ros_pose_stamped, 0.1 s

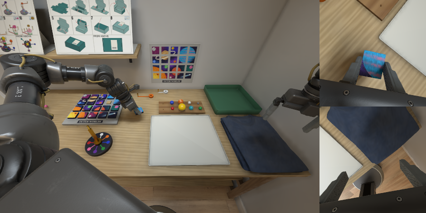R 589 -232 270, 0 0 -100, 0 -100 0, 110. L 518 409 91, 33 -23 -91, -57 -82 0, 44. Base. Head 29 43. Camera 123 40 610, 64 35 -68, 48 -88 0
right_pose: {position: {x: 0.5890, y: -0.2323, z: 0.2703}, orientation: {x: -1.000, y: 0.000, z: 0.001, w: 0.000}}
right_gripper: {position: 0.1100}
left_pose: {position: {x: 0.5180, y: 0.4092, z: 0.0913}, orientation: {x: 0.934, y: -0.291, z: 0.199, w: 0.063}}
left_gripper: {position: 0.0444}
base: {forward: 0.0000, left: 0.0000, turn_left: 0.000}
head: {pan: 0.498, tilt: 0.751}

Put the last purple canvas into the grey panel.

right_pose: {position: {x: 0.5890, y: -0.2325, z: 0.2705}, orientation: {x: -1.000, y: 0.000, z: 0.000, w: 0.000}}
left_pose: {position: {x: 0.5150, y: 0.4595, z: 0.0901}, orientation: {x: 0.956, y: -0.205, z: 0.204, w: 0.045}}
left_gripper: {position: 0.0414}
